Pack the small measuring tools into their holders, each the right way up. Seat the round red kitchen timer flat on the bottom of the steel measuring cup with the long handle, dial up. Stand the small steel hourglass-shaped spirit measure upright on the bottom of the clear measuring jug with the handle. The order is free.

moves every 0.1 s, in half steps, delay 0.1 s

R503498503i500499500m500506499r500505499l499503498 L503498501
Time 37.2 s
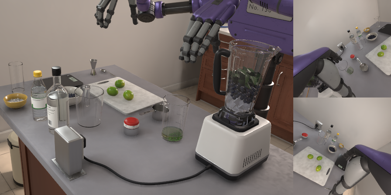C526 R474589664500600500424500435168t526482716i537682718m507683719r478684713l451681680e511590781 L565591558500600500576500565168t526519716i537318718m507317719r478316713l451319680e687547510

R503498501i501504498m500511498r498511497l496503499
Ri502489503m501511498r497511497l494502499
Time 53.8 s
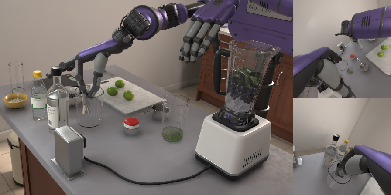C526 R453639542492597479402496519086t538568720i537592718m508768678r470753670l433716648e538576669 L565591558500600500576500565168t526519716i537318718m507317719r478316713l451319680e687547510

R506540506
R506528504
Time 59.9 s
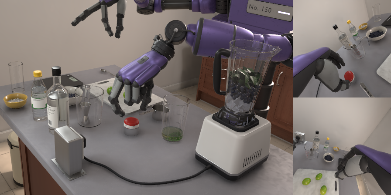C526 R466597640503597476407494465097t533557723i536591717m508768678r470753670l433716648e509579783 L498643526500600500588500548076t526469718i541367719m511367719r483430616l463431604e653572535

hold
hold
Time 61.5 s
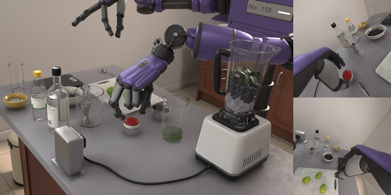C526 R466597640504597477407495464097t533557723i536591717m508768678r470753670l433716648e509579783 L499649527500600500588500548071t526466718i541369719m511369719r482430615l463432604e653575535

L504528505t500496500i500503500m500503500r500500498l501500498
L503522503t499505501i500499501m500499501r500500503l500501502
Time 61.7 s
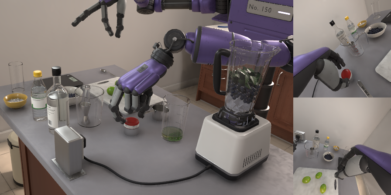C526 R466597640504597477407495464097t533557723i536591717m508768678r470753670l433716648e509579783 L499653527501600500588499548062t527460717i541372719m511371719r483429613l463431602e653578536

L504516501
Li500499500l500500502
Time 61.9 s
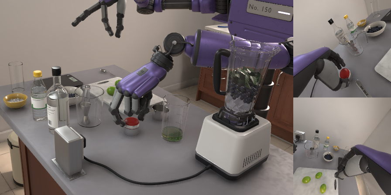C526 R466597640504597477407495464097t533557723i536591717m508768678r470753670l433716648e509579783 L499656527500600500588500548063t527461717i541372719m511372719r483430614l463432603e654579536

Lt500502500
hold
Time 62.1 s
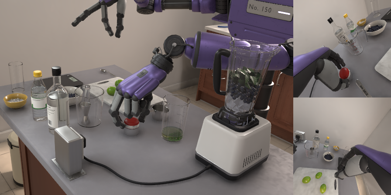C526 R466597640504597477407495464097t533557723i536591717m508768678r470753670l433716648e509579783 L499657527500600500588500548067t526464718i541371720m511371719r483430616l462432604e654580536

hold
Lt500495500i500505500m500505500
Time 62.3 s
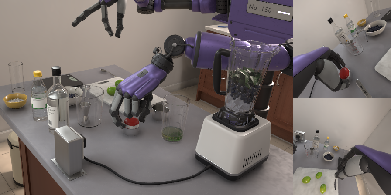C526 R466597641504597477407495464097t533557723i536591717m508768678r470753670l433716648e509579783 L499657527500600500588500548068t526465718i541371719m511371719r483429616l462432604e654580536

L503498503
Li500505500m500506500
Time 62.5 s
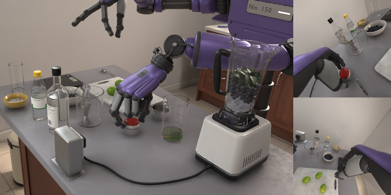C526 R466597640504597477407495464097t533557723i536591717m508768678r470753670l433716648e509579783 L499657527500600500588500548063t526463718i541374719m511373719r483429616l462432604e654580536

Lt500496500i500505500m500505500
Lt500501500i500505500m500505500
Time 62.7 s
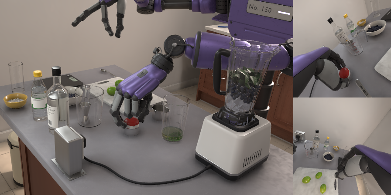C526 R466597641504597477407495464097t533557723i536591717m508768678r470753670l433716648e509579783 L499657527500600500588500548058t526461718i541377719m511377719r483429616l462432604e654580536

Lt500502500i500505500m500501500
Lt500496499i500501500m500502499r500500499l501500499
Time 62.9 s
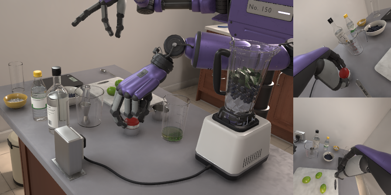C526 R466597640504597477407495464097t533557723i536591717m508768678r470753670l433716648e509579783 L499657527500600500588500548056t526461718i542379720m511379720r483429616l462432604e654580536

Lt501488498i499501499m500503498r500500495l501499496
Lt501484498i499503499m500506498l501499495
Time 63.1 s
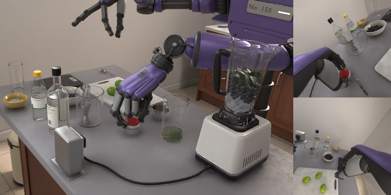C526 R466597641504597477407495464097t533557723i536591717m508768678r470753670l433716648e509579783 L499657527500600500588500548056t526461717i542380720m511379719r483429615l463432604e654580536

Lt501486498i499505499r500500495l501499496
Li500506499m500507498r500500495l501499496
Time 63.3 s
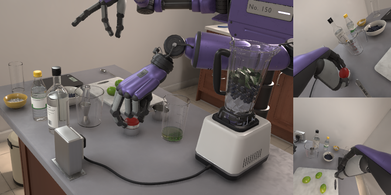C526 R466597640504597477407495464097t533557723i536591717m508768678r470753670l433716648e509579783 L499657527500600500588500548054t526459717i541379719m511379719r483430611l463431600e654580536

Lr500499495l501499496
Lr500499495l501499496
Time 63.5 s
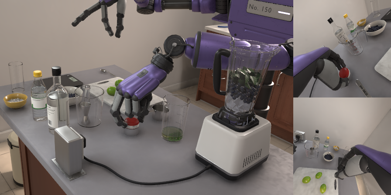C526 R466597641504597477407495464097t533557723i536591717m508768678r470753670l433716648e509579783 L499657527500600500588500548054t526458717i542379719m511379719r483429608l463430598e654580536

Lr499499495l500499496
hold
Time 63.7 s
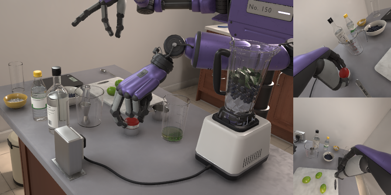C526 R466597640504597477407495464097t533557723i536591717m508768678r470753670l433716648e509579783 L499657527500600500587500548054t526458717i542379719m511379719r483429605l463429595e654580536

L503490503r499499495l500499496
L503474503
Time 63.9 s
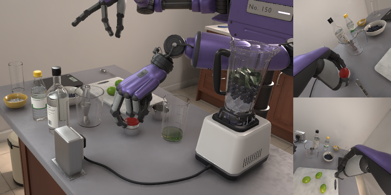C526 R466597641504597477407495464097t533557723i536591717m508768678r470753670l433716648e509579783 L499657527500600500587500548054t526458717i542379719m511379719r483429603l462429593e654580536

L503452503r500498497l500499497
L503432503500502500500e476468521
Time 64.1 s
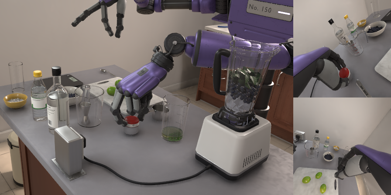C526 R465597640504597477407495464097t533557723i536591717m508768678r470753670l433716648e509579783 L499654527500600500587500548054t526459718i542379719m511379719r482428600l462428591e654579536

L512422515500506500500r500498498
L527424539500514500500r499498498l500499499
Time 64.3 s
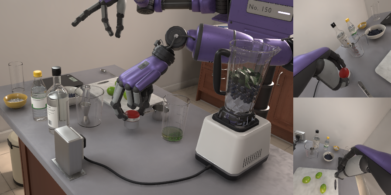C526 R466597640504597477407495464097t533557723i536591717m508768678r470753670l433716648e509579783 L499647527499600500588501548054t526458718i542379719m511379719r483427599l462427590e654576535

L541442562499524498500
L550464574501530497500
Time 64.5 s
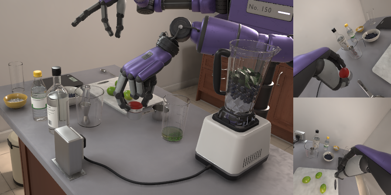C526 R466597640504597477407496464097t533557723i536591717m508768678r470753670l433716648e509579783 L503639533498600499591502542054t526459718i542379719m511379719r482426598l461427589e657572531

L555478576502532495500e518508485
L555486572502534495500e516506486
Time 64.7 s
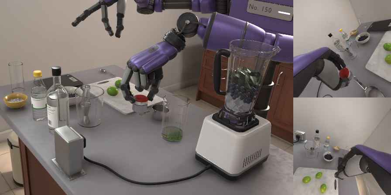C526 R466597641504597477407495464097t533557723i536591717m508768678r470753670l433716648e509579782 L508636541497600498595503531054t526459718i542379719m511379719r482426598l461426589e662572526

L553486564504536494500
L552488556504536494500
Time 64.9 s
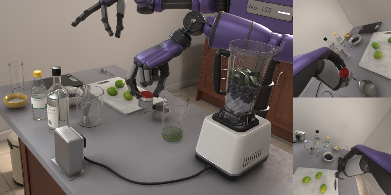C526 R466597640504597477407496464097t533557723i536591717m508768678r470753670l433716648e509579783 L514634548497600497598503518054t526459718i542379719m511379719r482426598l461426589e667572522

L550488550504534494500
L551490548504534494500
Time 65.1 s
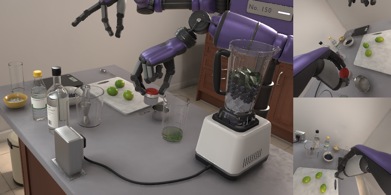C526 R466597640504597477407495464097t533557723i536591717m508768678r470753670l433716648e509579782 L520633554497600497600503505054t526459718i542379719m511379719r482426598l461426589e671573519

L545498543504532494500
L539516537504526494500e499524504
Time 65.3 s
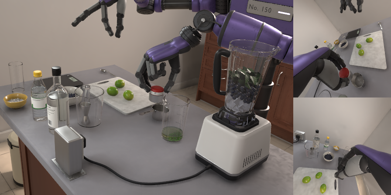C526 R466597641504597477407495464097t533557723i536591717m508768678r470753670l433716648e509579783 L525632559497600498600502492054t526459718i542379719m511379719r482426598l461426589e674574517

L528530526504518494500e496528508
L515532512e491526510
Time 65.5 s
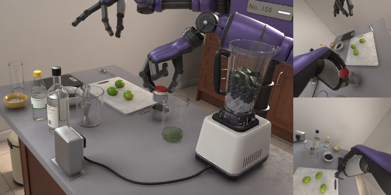C526 R466597641504597477407495464097t533557723i536591717m508768678r470753670l433716648e509578783 L529635563498600498599501483054t526459718i542379719m511379719r482426598l461426589e677576516

L506526504503502497500e487520511
Le485514512
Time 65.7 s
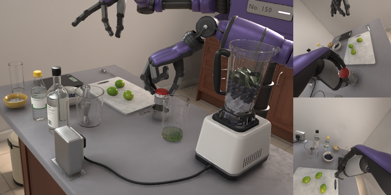C526 R466597640504597477407495464097t533557723i536591717m508768678r470753670l433716648e509579783 L530639564499600499598501481054t526459718i542379719m511379719r482426598l461426589e677578515

L503498501502500499500
L503494503
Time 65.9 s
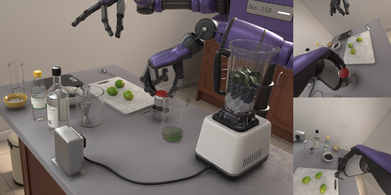C526 R465597640504597477407495464097t533557723i536591717m508768678r470753670l433716648e509579783 L530640564500600499598500481054t526459718i542379719m511379719r482426598l461426589e677579515

hold
hold
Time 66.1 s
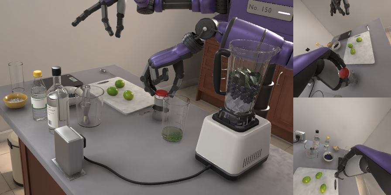C526 R466597640504597477407495464097t533557723i536591717m508768678r470753670l433716648e509579782 L530639564500600500598500481054t526459718i542379719m511379719r482426598l461426589e677579516

hold
L503500501
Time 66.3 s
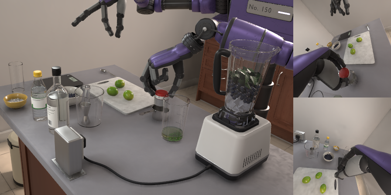C526 R466597640504597477407495464097t533557723i536591717m508768678r470753670l433716648e509579782 L530640564500600500598500481054t526459718i542379719m511379719r482426598l461426589e677579516

hold
hold
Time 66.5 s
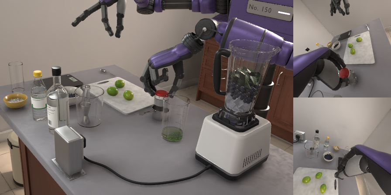C526 R466597641504597477407495464097t533557723i536591717m508768678r470753670l433716648e509579782 L530640564500600500598500481054t526459718i542379719m511379719r482426598l461426589e677579516

hold
hold
L503512503
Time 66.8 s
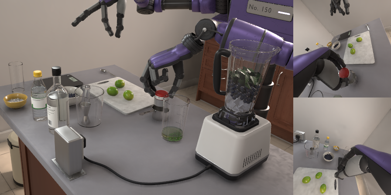C526 R466597640504597477407495464097t533557723i536591717m508768678r470753670l433716648e509579782 L530640564500600500598500481054t526459718i542379719m511379719r482426598l461426589e677579516

L505528502
L505538502
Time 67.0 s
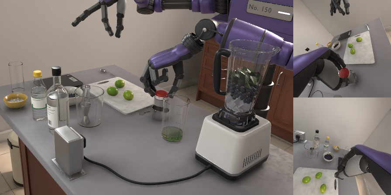C526 R466597641504597477407495464097t533557723i536591717m508768678r470753670l433716648e509579782 L530641564500600500598500481054t526459718i542379719m511379719r482426598l461426589e677580516

L503536501
L501532502
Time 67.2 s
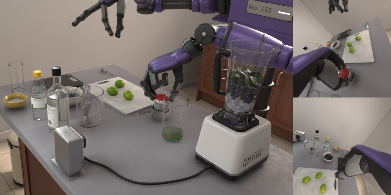C526 R466597640504597477407495464097t533557723i536591717m508768678r470753670l433716648e509579782 L530646564500600500598500481054t526459718i542379719m511379719r482426598l461426589e678582516

L503528503
L503520501
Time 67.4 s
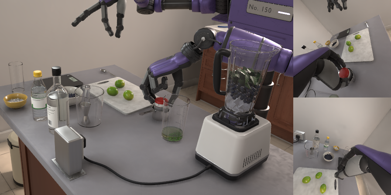C526 R466597640504597477407495464097t533557723i536591717m508768678r470753670l433716648e509579782 L530650564500600500598500481054t526459718i542379719m511379719r482426598l461426589e678585516

L503514501
hold
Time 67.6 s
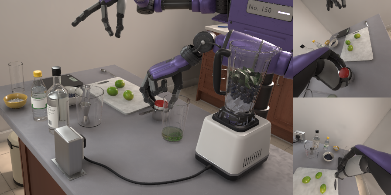C526 R466597640504597477407495464097t533557723i536591717m508768678r470753670l433716648e509579782 L530653564500600500598500481054t526459718i542379719m511379719r482426598l461426589e678586516

hold
L503498503
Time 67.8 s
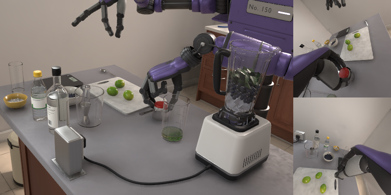C526 R466597640504597477407495464097t533557723i536591717m508768678r470753670l433716648e509579782 L530654564500600500598500481053t526459718i542379719m511379719r482426598l461426589e679587516

hold
Rt497471501i501524503m500462528r505458532l508487516 Lt501490498i499505499m500505499r500499500
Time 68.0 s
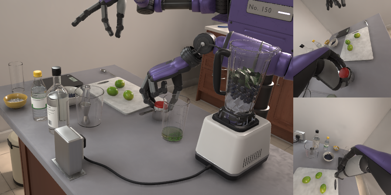C526 R466597641504597477407495464097t533557723i536591717m508768678r470753670l433716648e509579782 L530654564500600500598500481053t526459718i542379719m511379719r482426598l461426589e679587516

Rt493441495i500544502m499403541r509419543l519457536 L503500501t500497500i500502500m500502500
Lt500501500i500499500m500499500r500500499
